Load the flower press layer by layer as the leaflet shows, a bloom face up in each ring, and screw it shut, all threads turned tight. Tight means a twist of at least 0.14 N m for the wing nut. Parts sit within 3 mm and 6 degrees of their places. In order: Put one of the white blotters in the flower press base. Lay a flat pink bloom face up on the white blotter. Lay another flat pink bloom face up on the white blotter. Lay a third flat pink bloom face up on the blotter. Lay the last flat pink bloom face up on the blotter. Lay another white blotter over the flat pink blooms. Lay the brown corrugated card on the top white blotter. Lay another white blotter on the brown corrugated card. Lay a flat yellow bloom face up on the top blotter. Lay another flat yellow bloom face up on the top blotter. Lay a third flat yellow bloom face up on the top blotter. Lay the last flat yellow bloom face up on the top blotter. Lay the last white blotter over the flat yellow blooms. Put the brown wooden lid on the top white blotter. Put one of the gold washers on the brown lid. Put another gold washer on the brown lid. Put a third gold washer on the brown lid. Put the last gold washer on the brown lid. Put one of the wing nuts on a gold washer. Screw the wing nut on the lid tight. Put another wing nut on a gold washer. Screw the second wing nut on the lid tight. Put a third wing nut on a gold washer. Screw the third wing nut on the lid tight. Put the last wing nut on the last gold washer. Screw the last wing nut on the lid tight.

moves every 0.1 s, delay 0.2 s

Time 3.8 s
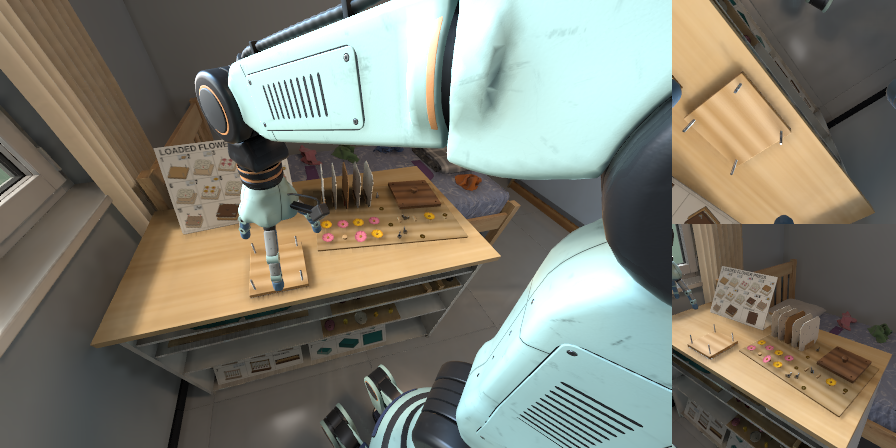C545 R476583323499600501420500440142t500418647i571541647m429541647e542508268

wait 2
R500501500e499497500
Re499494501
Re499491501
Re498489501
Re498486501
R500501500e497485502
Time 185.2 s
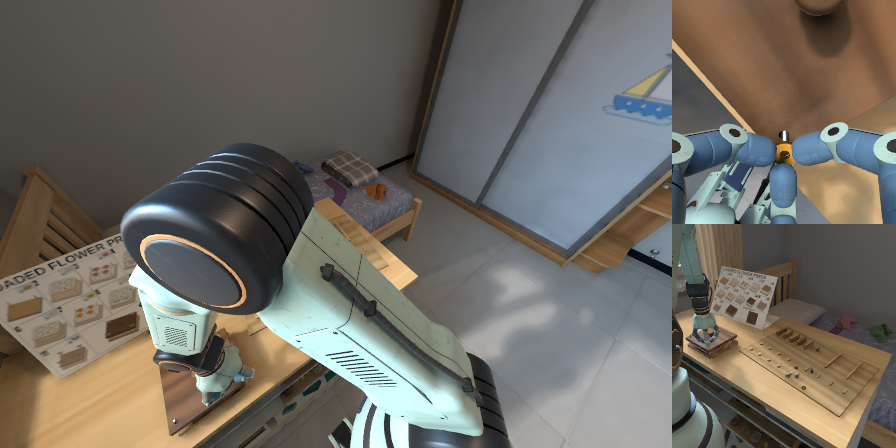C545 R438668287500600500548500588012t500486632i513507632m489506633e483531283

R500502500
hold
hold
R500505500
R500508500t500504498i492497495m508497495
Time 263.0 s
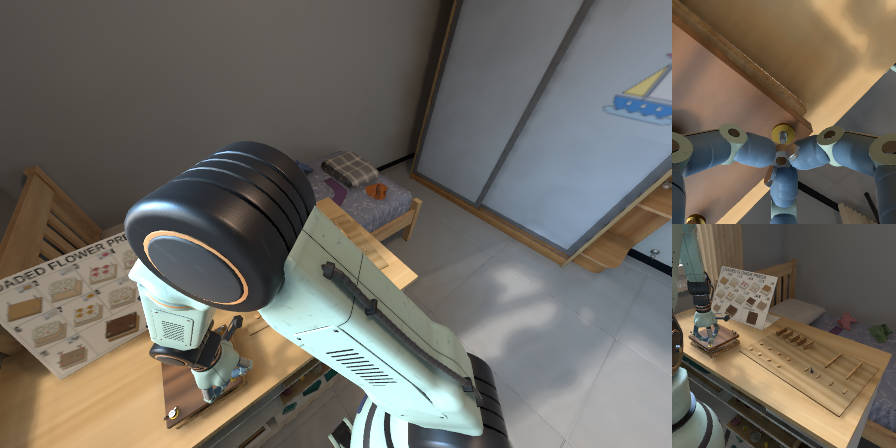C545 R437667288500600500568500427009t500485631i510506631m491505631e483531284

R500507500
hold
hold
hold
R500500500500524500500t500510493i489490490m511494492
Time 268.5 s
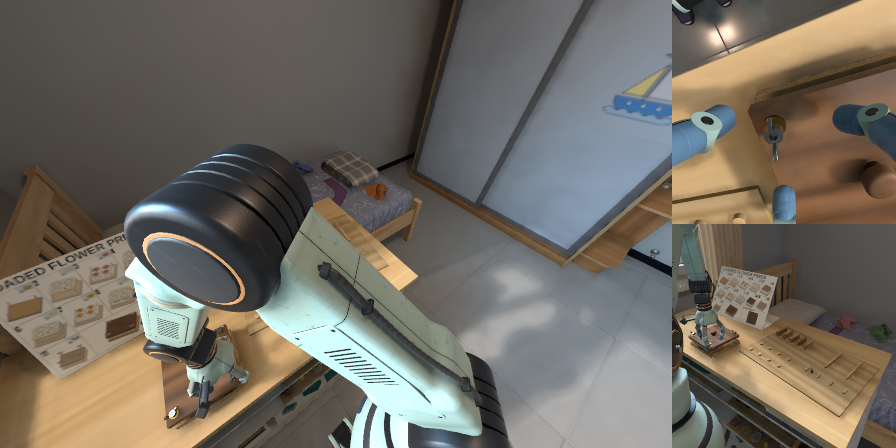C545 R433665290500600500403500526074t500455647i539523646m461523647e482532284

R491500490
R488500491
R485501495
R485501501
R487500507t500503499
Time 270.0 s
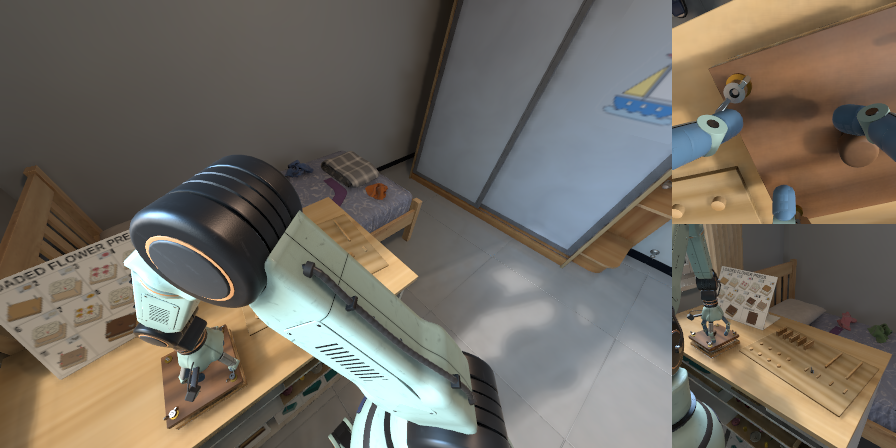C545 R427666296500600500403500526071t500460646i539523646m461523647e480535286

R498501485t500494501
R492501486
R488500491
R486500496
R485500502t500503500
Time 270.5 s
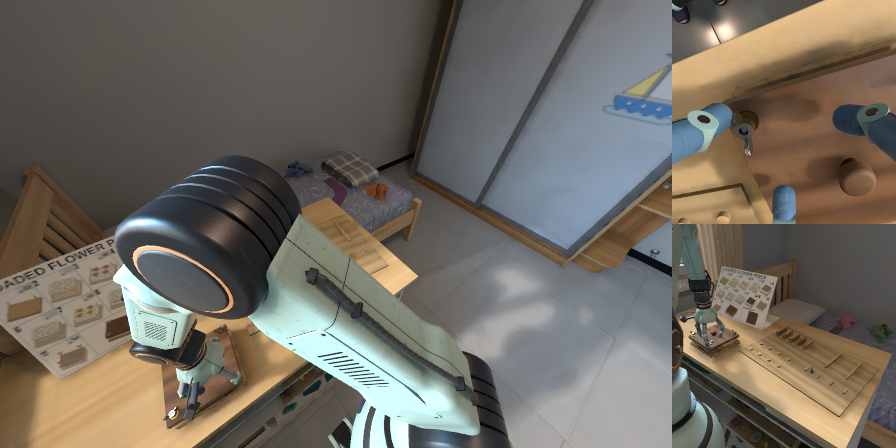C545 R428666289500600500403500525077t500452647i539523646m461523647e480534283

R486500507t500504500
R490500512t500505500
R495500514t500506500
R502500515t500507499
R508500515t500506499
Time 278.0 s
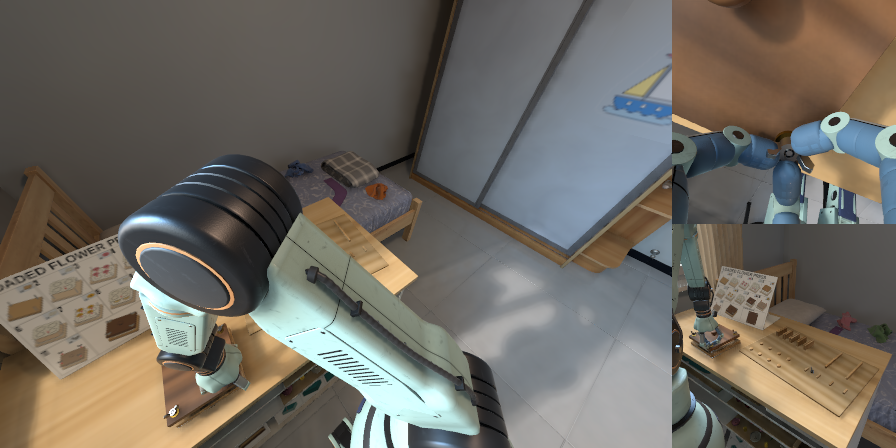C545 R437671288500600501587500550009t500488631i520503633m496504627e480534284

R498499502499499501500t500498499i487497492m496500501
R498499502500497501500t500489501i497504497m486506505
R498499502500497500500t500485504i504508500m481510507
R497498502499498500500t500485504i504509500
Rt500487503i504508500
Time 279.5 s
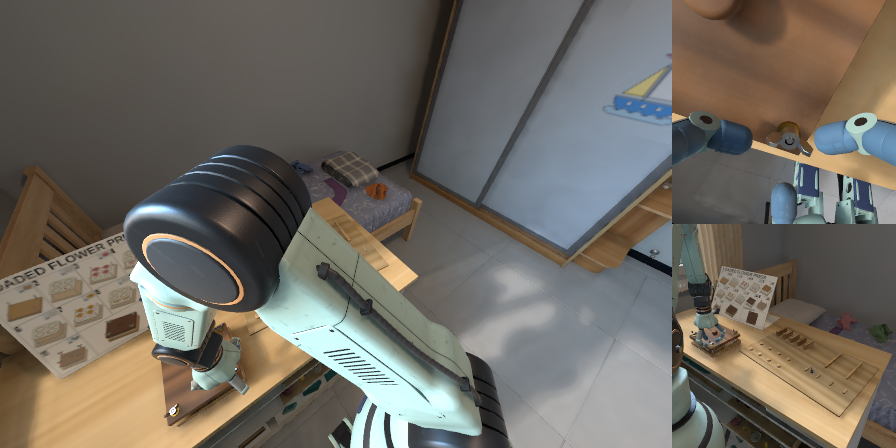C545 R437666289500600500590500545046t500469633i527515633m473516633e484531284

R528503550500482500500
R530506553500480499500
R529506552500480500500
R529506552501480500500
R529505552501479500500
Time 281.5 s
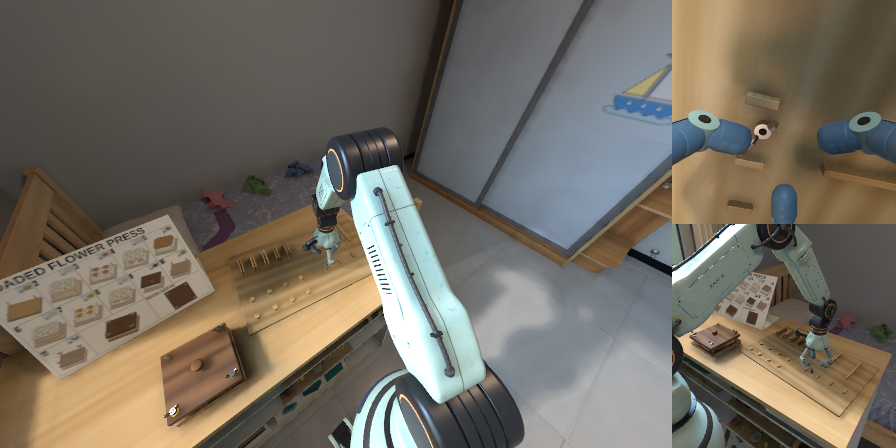C545 R494676390500600500476500597047t500469633i528516632m473516633e513549336

R500500499
hold
R501504499
R502508499
R502512499
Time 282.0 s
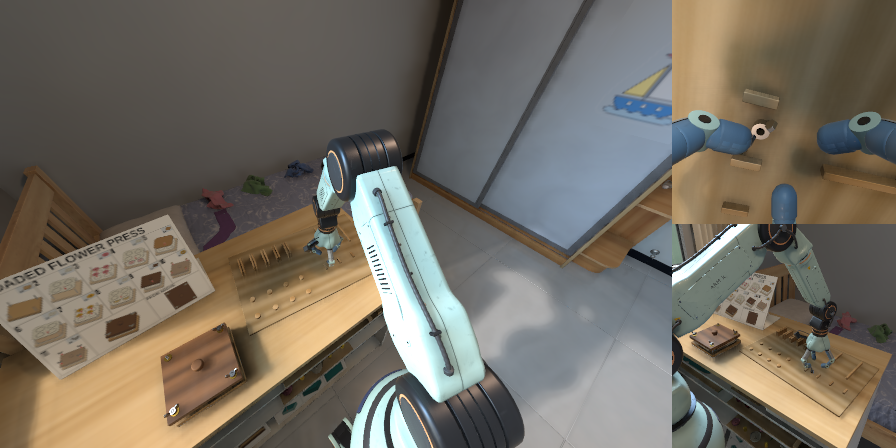C545 R494677391500600500475500597047t500469633i528516632m473516633e513549337

R501514499
R500514500
R500512501
R500506505
R500502509
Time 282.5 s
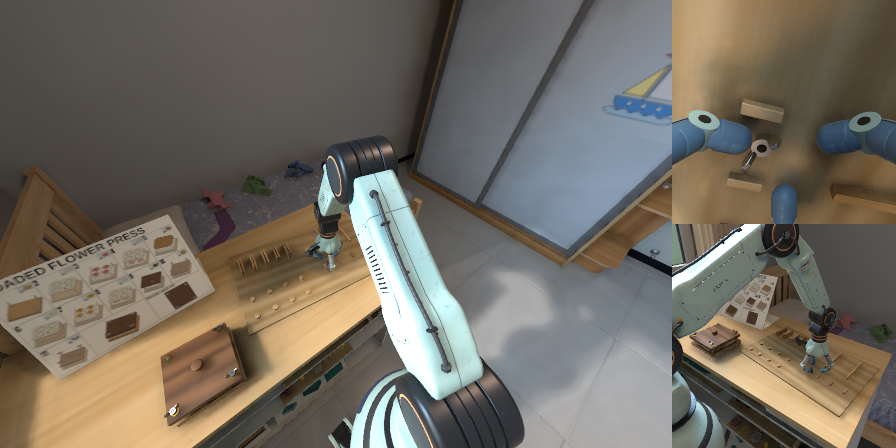C545 R495683390500600500475500597047t500469633i528516632m473516633e513553339

R500502511
R500501512
R501501512i500501501m499501501
R501501510
R503497502500505500500
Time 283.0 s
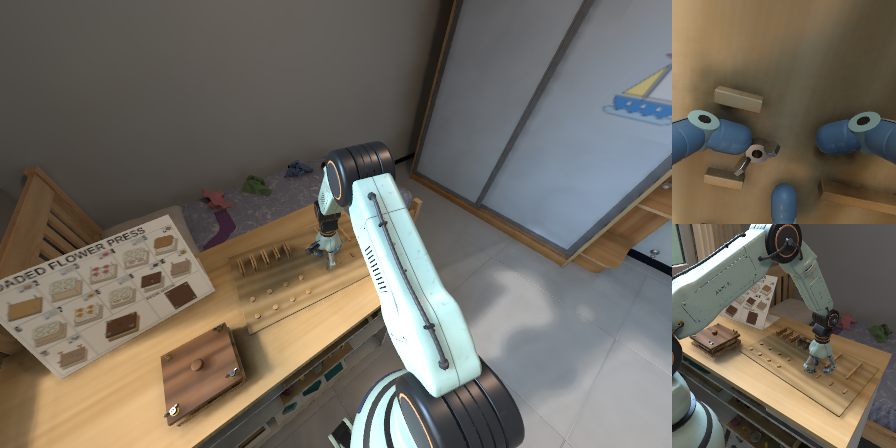C545 R495684395500600500475500597046t500469633i527515632m473515632e513556341

R505492494500510500500
R505489492500513500500
R504491493500513500500
R502495496500509500500
hold
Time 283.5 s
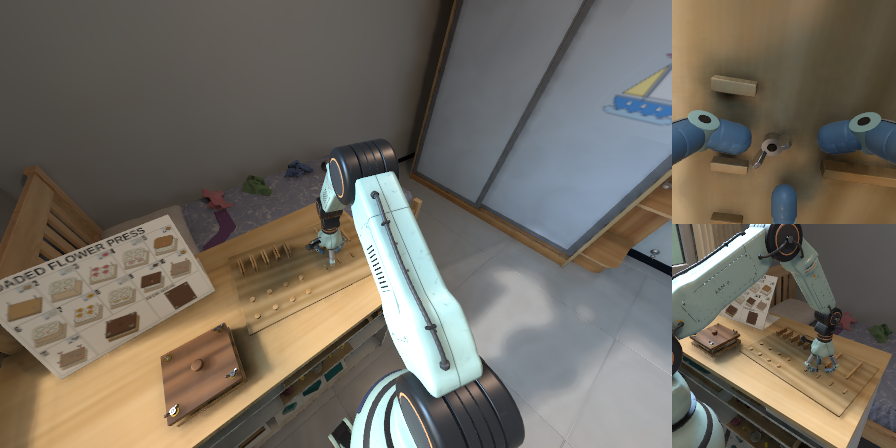C545 R496681395500600500488500599047t500469633i528516633m473516633e514554340

hold
hold
R500500500500478500500
R500500500500457500500
R500500500500449500500
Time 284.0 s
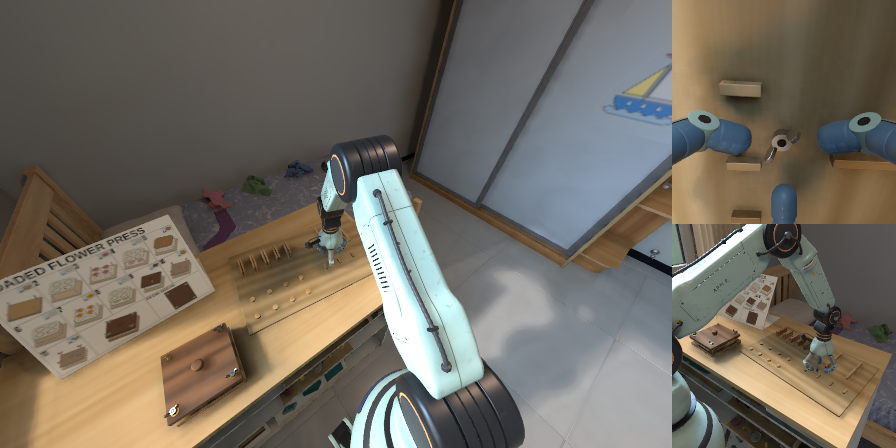C545 R497680394500600500491500600047t500469633i528516633m473516633e515553339

R500500500500449500500
R500500500500449500500
R500500500500450500500
R500500500500449500500
R500500500500449500500
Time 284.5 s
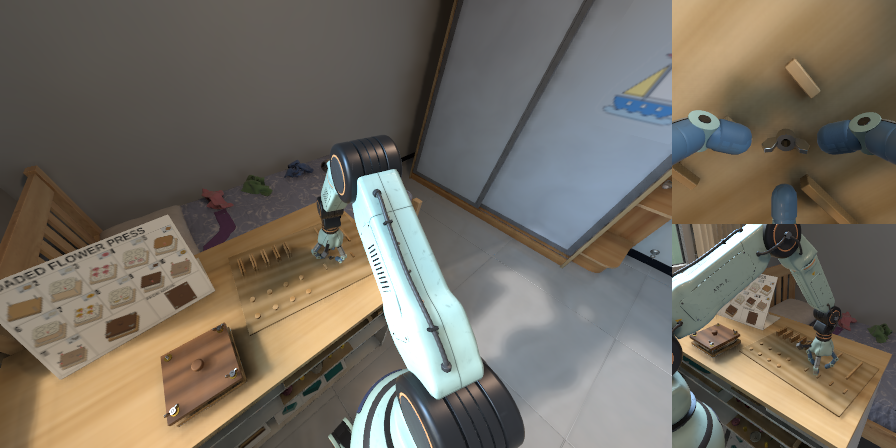C545 R497680394500600500419500558047t500469633i527516633m473516633e515553339

R500500500500449500500
R500500500500449500500t500504500i496498500m504498500
R500500500500450500500
R500500500500450500500i496497500m504498500
R500500500500449500500t500503499i498499499m502499499
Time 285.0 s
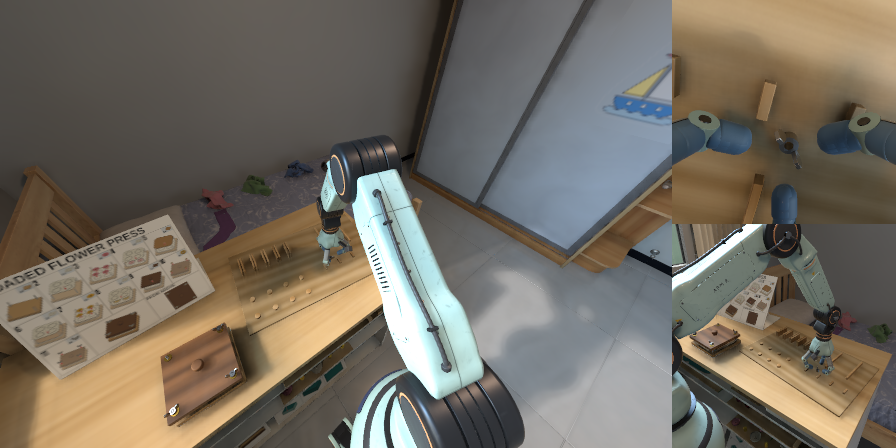C545 R497680394500600500406500466046t500469633i527516633m473516633e514553339

R500500500499452500500t500501500i499499500m501499500
R500500500500472500500
R500500500500490500500
hold
hold
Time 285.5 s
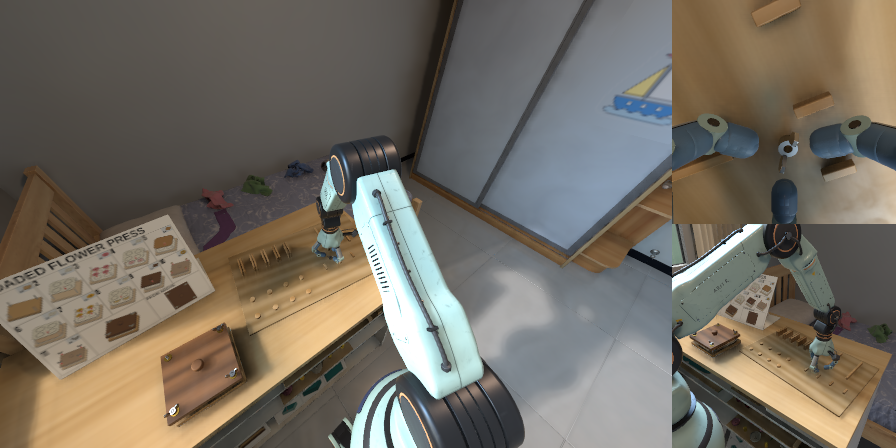C545 R497680394500600500462500408038t500473633i523513633m477514633e514553339

R498500498
R496501497
R497506498
R499511499
R500512500
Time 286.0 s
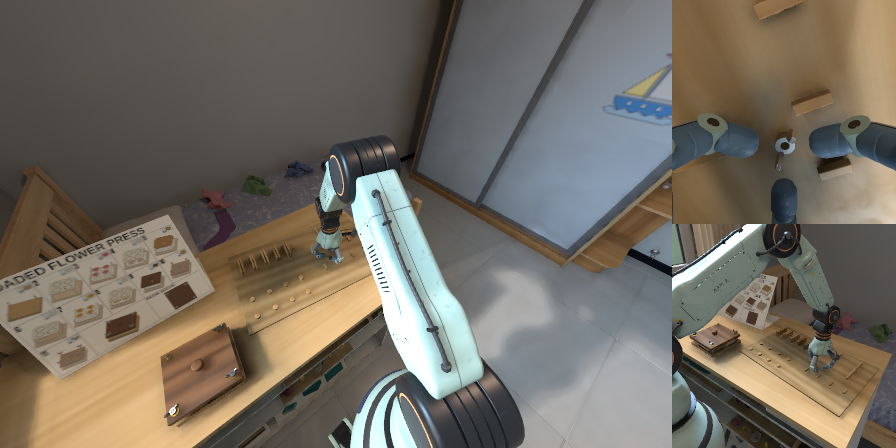C545 R496681393500600500463500407037t500473633i523513633m477513633e514553340

R500509500
R500505499
Rt500504500i496498500m504498500
hold
Ri496498500
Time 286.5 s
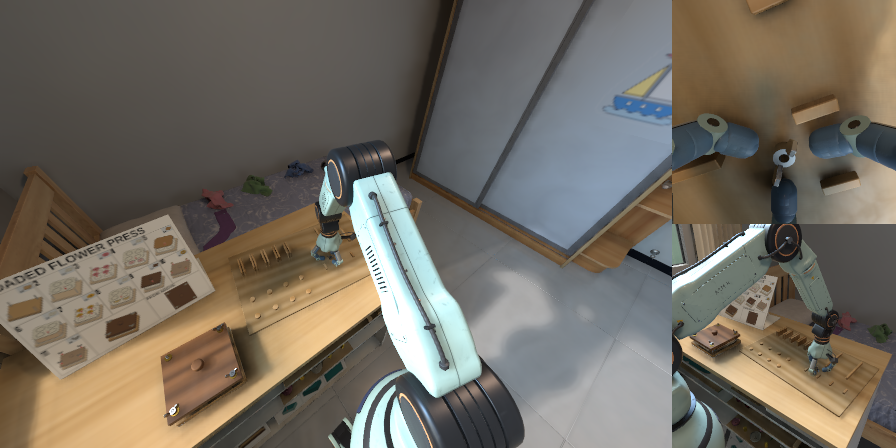C545 R496684393500600500463500407037t500473632i523513632m477513632e513555341

Rt500503501i496498501m503498501
Rm503498501
Rt500503501i496498501m503498501
Rt500503500i496498500m504498500
Rt500503500i496498500m504498500
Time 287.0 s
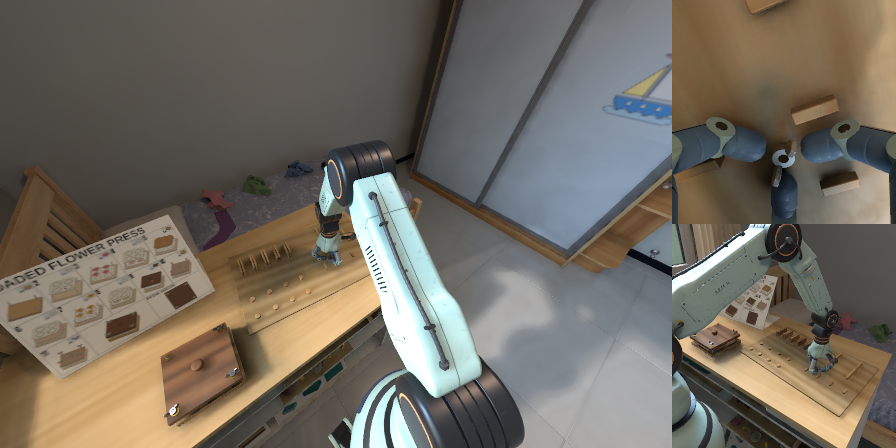C545 R496684393500600500463500407026t500478632i517510632m482510632e513555341

Rt500503501i496498501m504498501
R500503500t500503501i497498501m503498501
Rt500503501i497498501m503498501
Rt500501500i499499500m504498500
Rt500499500i501500500m504498500
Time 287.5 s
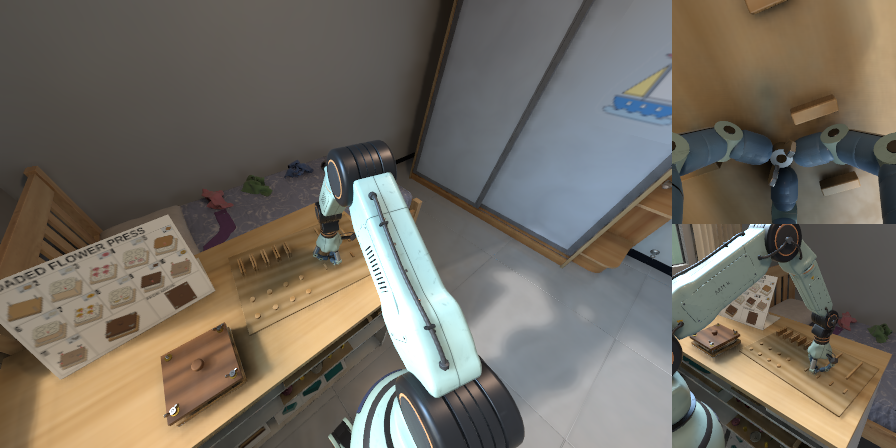C545 R496684393500600500463500407014t500483632i512507632m488507632e513555341

Rm504498500
Rt500503499i496497498m502498498
Rt500506497i492495495m505496496
Rt500509495i488493492m508495493
Rt500508496
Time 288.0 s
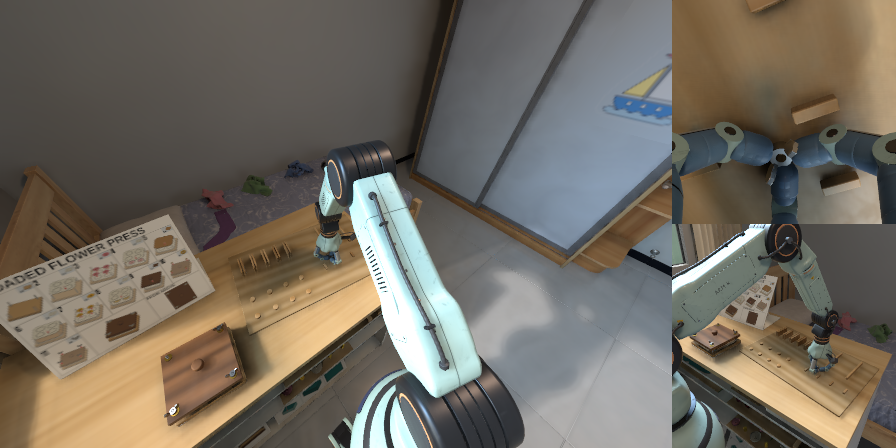C545 R496685393500600500463500407011t500483632i512507632m492505632e513555341

Ri490493493
hold
hold
R499491499
R496481496
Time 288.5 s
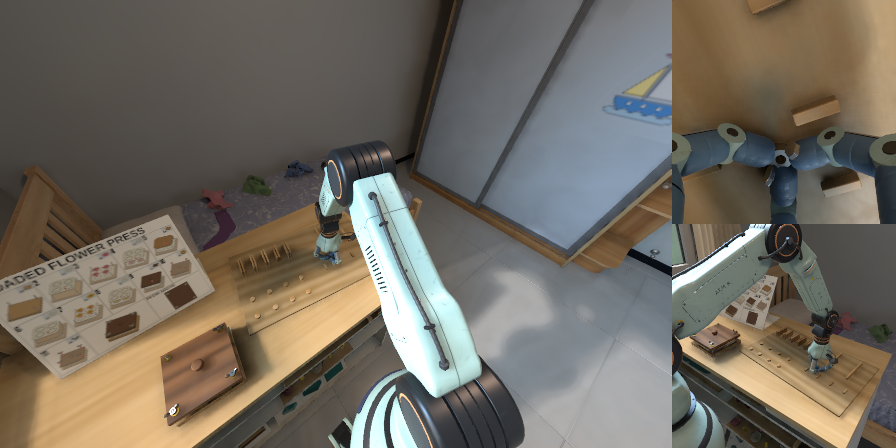C545 R496685393500600500463500407009t500485631i510507631m492505631e513556341

R484479486500496501500
R470483474500492500500
R461487466500489500500
R457489463499487500500
R458490463499487500500
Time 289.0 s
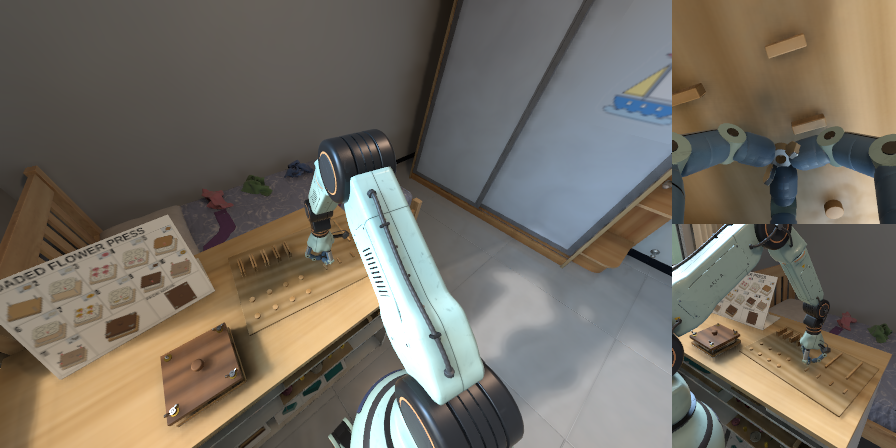C545 R486676385500600501471501404008t500485631i510507631m491505631e510548335

R458490463500487500500i491492493
R457490463500486500500
R456490462499486500500
R457491463499487501500
R457490463499487501500
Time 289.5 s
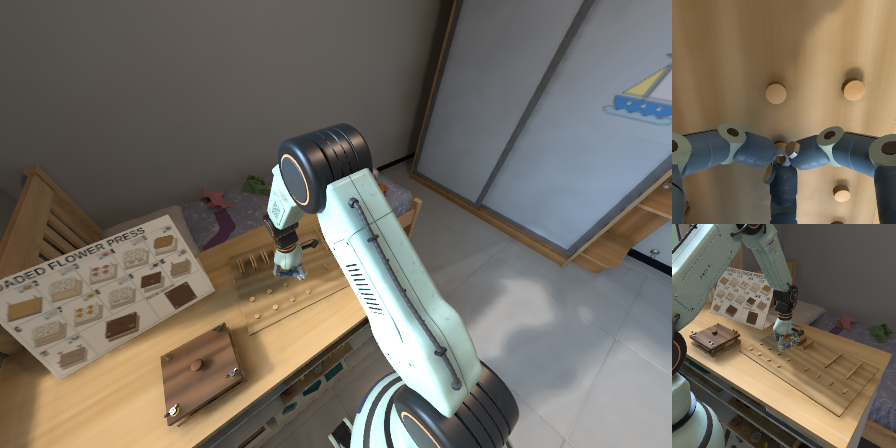C545 R462670364501600501497501400008t500485631i510507632m492505631e499542322

R457490463499487500500
R456490462500486500500
R457492462500487500500
R456492462499487501500i491491492m508496494
R456494462499486501500
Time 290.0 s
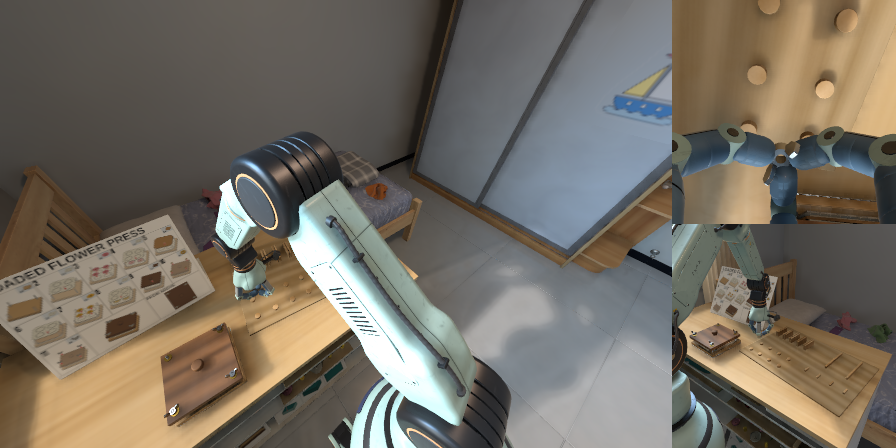C545 R438665343501600501522501403008t500485632i510507632m492505631e488540310

R457495463499487500500
R457497463499487500500
R457500462500486501500
R455502461500486501500
R457503463499487501500
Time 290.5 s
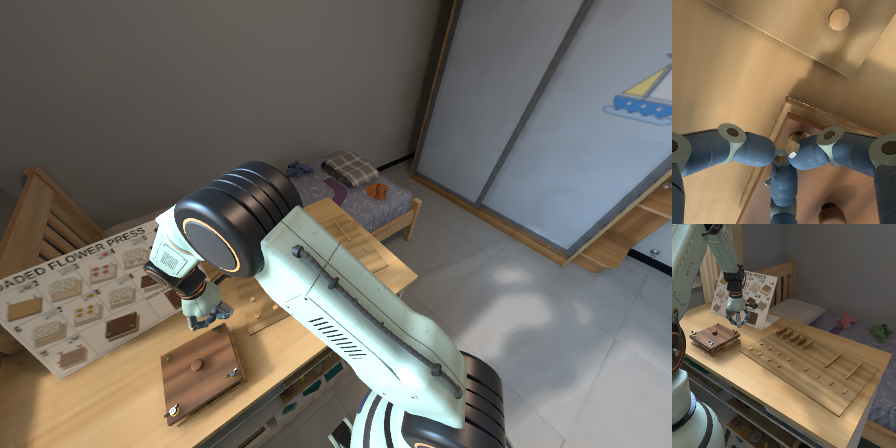C545 R414662321501600500547500412008t500485632i510506632m492505631e477544299

R460504465499488501500
R463504468500489500500
R472503476500492500500
R480502483500494501500
R491501492t500508495i492490492m508497495
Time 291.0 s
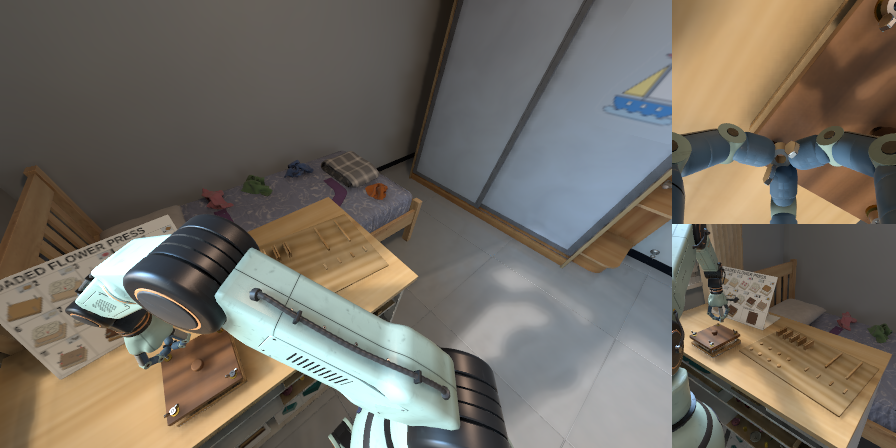C545 R392664302501600500566500425008t500485632i510506632m492505631e465555289

R498500498
hold
hold
R501507500
R502513500
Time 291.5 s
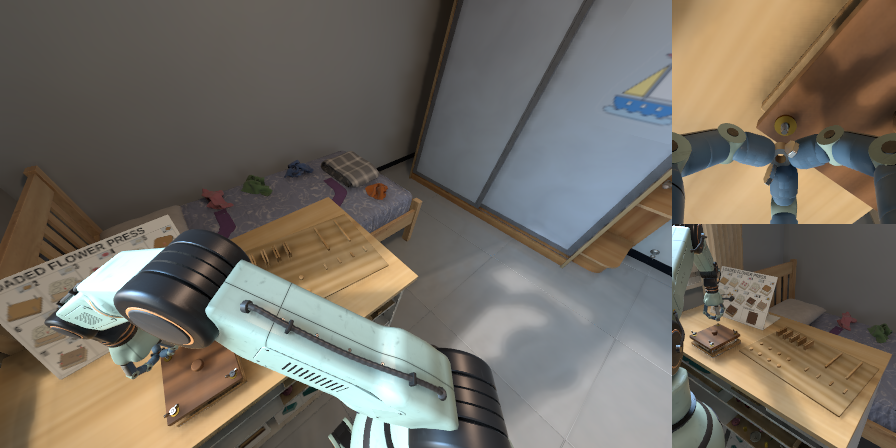C545 R388664299500600500568500427008t500485632i510506632m492505631e462558286

R501513500
R501510500
R501508500
R500507500
hold
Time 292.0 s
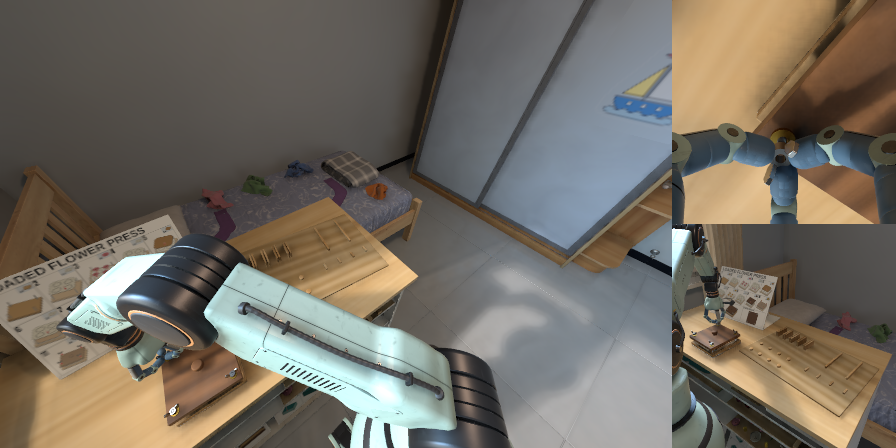C545 R389670299500600500568500427008t500485632i510506632m492505631e461560286

hold
R500501500
hold
R500501500500503500500t500509494i489490490m508495494
R499501500500522500500t500511494i488489489m510494493
R498501500500543500500t500511493m510494492
R498501500500553500500i487489488
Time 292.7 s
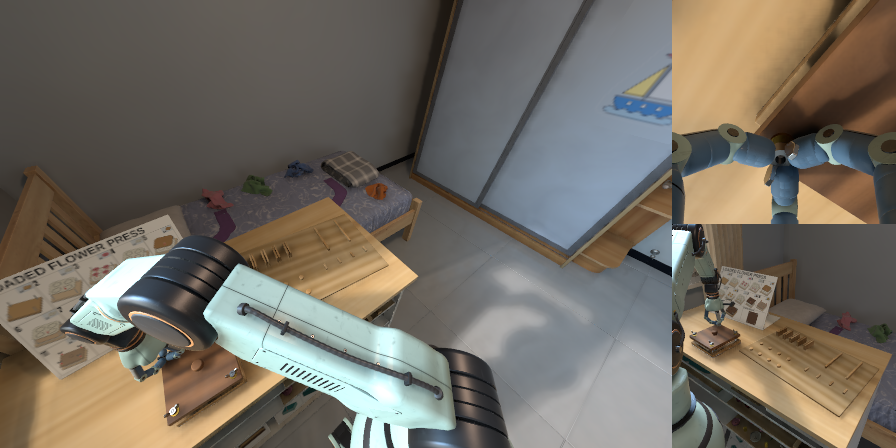C545 R389671299500600500567500426008t500485631i511505631m493505631e461561286

R499501501500554500500m508493493
R500501501500555500500
R500501501500555499500
R500501501500554499500
R500501501500554500500
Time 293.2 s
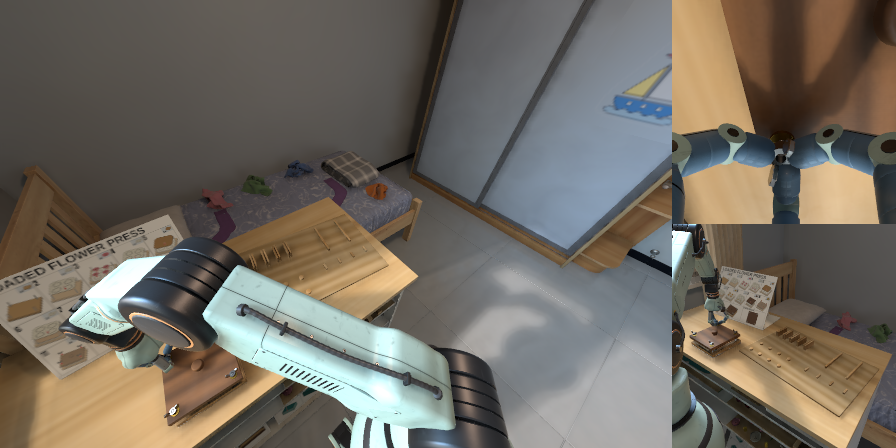C545 R388671299499600500479500402007t500485631i510505631m494505630e461562286

R501501501500555500500
R501501500500555500500m507493494
R501501500500555499500
R501501500500555499500
R501501499501554500500
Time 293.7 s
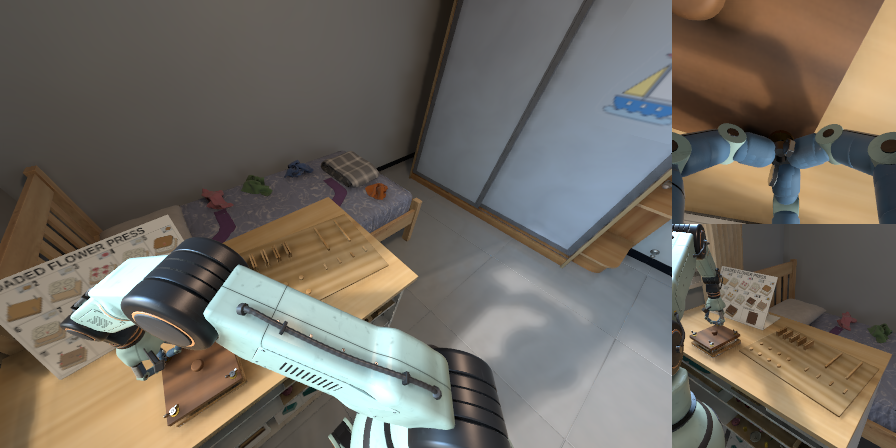C545 R388671300500600500403500478007t500485631i510505631m494505630e460563287

R501501499501554500500
R501501498500554500500
R501501498500553500500
R500501498500554500500
R500501498500555500500i487490488m506493494
